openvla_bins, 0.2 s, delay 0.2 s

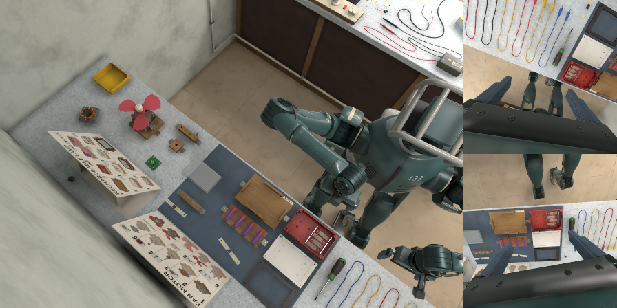R 327 150 1088, 0 40 92, 86 47 -20, 110. L 527 352 1037, 0 40 92, -86 -47 20, 110. Base. Camera 1422, 0 -40 -92

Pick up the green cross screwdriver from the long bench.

128 128 128 128 128 128 255 128 128 128 128 128 128 255 135 131 136
